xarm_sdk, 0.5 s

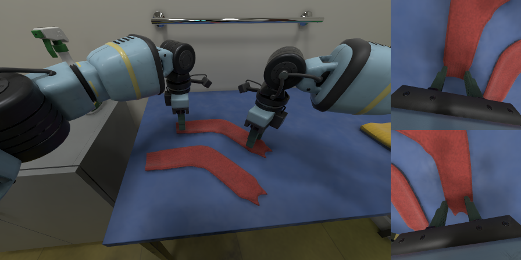R 536 -211 31, 0 1 -100, 64 -76 0, 40. L 640 7 30, 0 0 -100, -100 -1 0, 41. Base. Head -5 42. Camera 256 -7 337, 74 -6 -67, -9 -100 0
right.set_servo_cartesian([536.1, -211.2, 31.3, -179.7, -0.1, 40.1])
right.set_gripper_position(305)
left.set_servo_cartesian([640.2, 6.9, 29.9, -180.0, 0.2, -89.6])
left.set_gripper_position(313)
base.move(0.0, 0.0, 0.0)
head.move(-4.9, 42.1)

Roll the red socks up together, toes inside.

right.set_servo_cartesian([543.7, -217.6, 16.6, -179.7, -0.2, 40.1])
left.set_servo_cartesian([640.4, 7.0, 14.7, -180.0, 0.2, -89.6])
base.move(0.1, 0.2, 0.0)
